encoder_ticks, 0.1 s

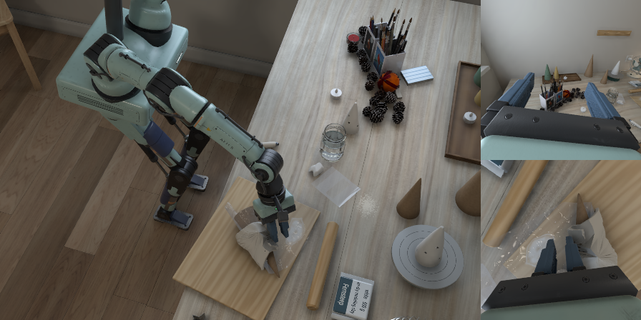R joints 23 47 6 56 -37 48 -139, 524 -466 51, 24 -25 -94, -71 -70 0, 20. L joints 20 -25 -9 136 109 44 28, 340 303 385, 97 -21 -8, -22 -96 -16, 94. Torso joints 280. Camera 675 -1213 1435, -19 55 -81, 95 30 -2
2311,2580,2121,2682,1623,2593,462,20,2272,1766,1940,3597,3288,2546,2367,94,280

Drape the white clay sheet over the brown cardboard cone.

2297,2593,2122,2653,1624,2612,464,31,2272,1765,1940,3597,3287,2546,2368,94,280
